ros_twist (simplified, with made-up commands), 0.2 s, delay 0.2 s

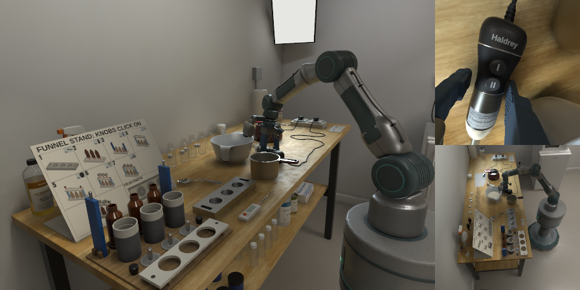R 586 -277 30, 12 13 -98, 54 82 17, 66. Base. Camera 85 952 484, 50 -81 -29, -86 -52 -4

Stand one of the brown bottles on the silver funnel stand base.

twist: {linear: {x: -0.018, y: 0.034, z: 0.133}, angular: {x: -0.05, y: 0.09, z: -0.44}}
gripper: {position: 0.064}
cmd_vel: {linear: {x: 0.000, y: 0.000}, angular: {z: 0.00}}
